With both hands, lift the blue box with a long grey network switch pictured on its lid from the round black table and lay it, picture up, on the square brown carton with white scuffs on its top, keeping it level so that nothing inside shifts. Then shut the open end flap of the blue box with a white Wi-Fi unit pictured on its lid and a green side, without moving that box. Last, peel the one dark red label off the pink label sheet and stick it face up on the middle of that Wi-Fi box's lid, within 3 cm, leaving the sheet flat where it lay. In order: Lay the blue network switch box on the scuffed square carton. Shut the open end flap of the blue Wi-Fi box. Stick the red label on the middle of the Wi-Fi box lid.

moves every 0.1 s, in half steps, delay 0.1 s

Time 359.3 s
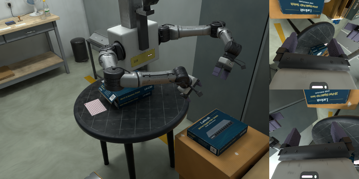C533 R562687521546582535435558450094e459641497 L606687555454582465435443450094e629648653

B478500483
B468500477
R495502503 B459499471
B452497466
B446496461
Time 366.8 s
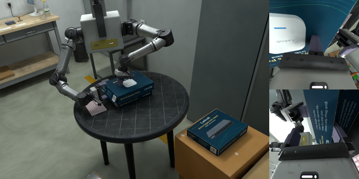C533 R429719599586497551503600501094e333714635 L451718606470594482419465453000e538650641

R500512500500500500473
R500512500
R500510502500500500480
R500510502
R500508502500500500490
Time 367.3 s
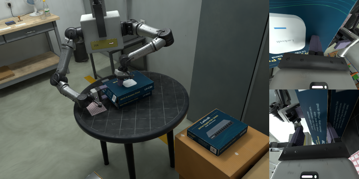C533 R429723599586497550502600501062e334715636 L451718606470594482419465453000e538650641

R500508502
R500506502500500498491
R500508502
R501506502500500500492
R501508502500500500500
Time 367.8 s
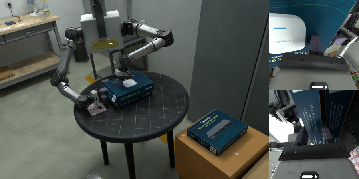C533 R429725599586497550503600501044e335716636 L451718606470594482419465453000e538650641

R501508502500500498495
R500508502
R500508502
R501508502
hold
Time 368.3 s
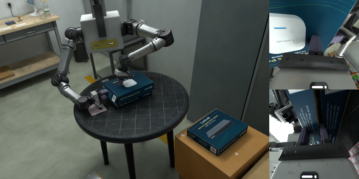C533 R429727599586496550503600502033e336716637 L451718606470594482419465453000e538650641

hold
R503502503
R505502505
hold
R503500505
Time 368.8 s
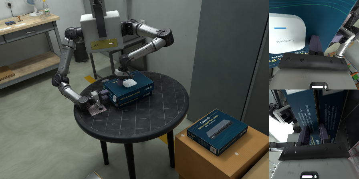C533 R430728600586496550503600502032e336717637 L451718606470594482419465453000e538650641

R503500505
R505500505
hold
hold
hold
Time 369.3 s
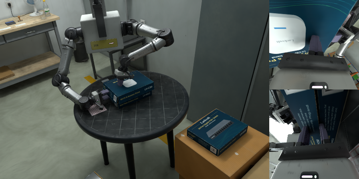C533 R431728600586496550503600502033e337717637 L451718606470594482419465453000e538650641

hold
R503500503497500505500e492488492
R503500505493500511500
R501500502493500511500
R503500505493500511500
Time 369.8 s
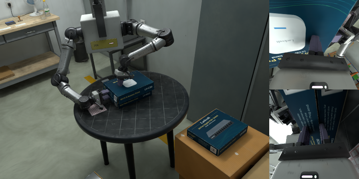C533 R431728600586502550498600499033e335715635 L451718606470594482419465453000e538649641

R503500505493500511500
R503502505493500511500
R505504505493500511500
R501506502494500509500
R503508503493500511500
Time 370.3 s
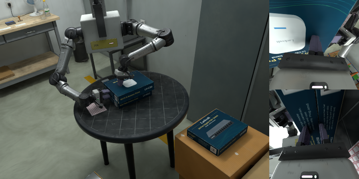C533 R431729600586512550490599494032e333712634 L451718606470594482419465453000e538649641

R503508503495500511500
R505508505
hold
R505506505
hold
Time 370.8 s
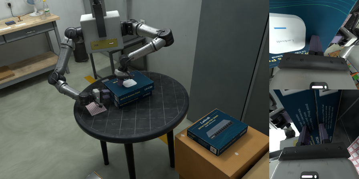C533 R431729600585518550485598491032e333711633 L451718606470594482419465453000e538649641

R503506505
R498504501 L499506504
R488502497 L499492504
R474496490 L499470504
R458486484498500501500 L500450502
R446468492 L499452498
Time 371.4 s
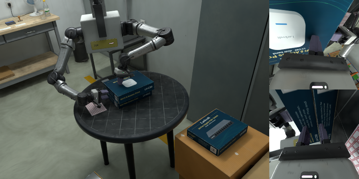C533 R427729599585519550484598491032e331710633 L451713607471594482419466453000e538648641

R441454505498498501500 L499468498
R441456515489490504500 L497484497498502500500
R445466516480482506500e458460494 L493496494496508499500
R453484510467470509500 L478500480493522496500
R457502500456460512500 L457498463487536493500e456490467
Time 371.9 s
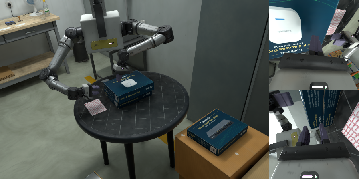C533 R412719601579528555482596477032e319703634 L449707605470594482417465457000e538644641

R460512497452456513500 L440496449481550492500e438492457
R460514495451456515500 L431496443478558491500e434492458
R460514495449456515500 L427496442476562490500
R460514497449456515500 L430496441476562490500
R459510492449456515500 L428492440476562490500
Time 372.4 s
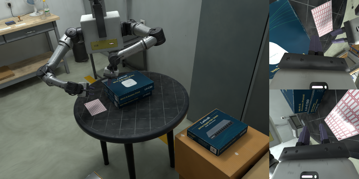C533 R400722600546567558492568427032e317692627 L431706589468593479406471516000e518643629

R459514491451456515500 L428496440476562490500
R461512491451456515500 L428496440476562490500e420508471
R461510491451456515500 L427498442476562490500e420510475
R461510489449456515500 L429498442476562490500e421518480
R462510487450456513500 L433504443478560491500e420522483
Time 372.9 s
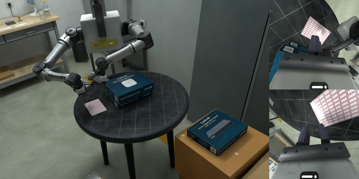C533 R390725597517592536518533407032e314686625 L413705574465591479426487566000e502645622

R463510489454458514500 L445522454481548492500e431532488
R468512488458462513500e486490507 L460544468485534494500e446542494
R477524493467472509500e481494512 L481576483492518498500e466552498
R486538497480484506500e487502511 L496596493
R494546499491494502500 L502604499498500500500
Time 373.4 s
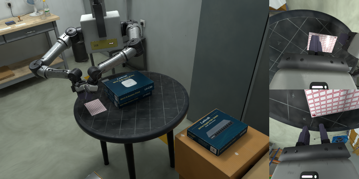C533 R381731594500600501548501412032e308682629 L402720565463591480452500588000e484658620

R500548500 L502596500
R502536500 L502574500
R500522500 L500548500
R500510498 L500524498
hold
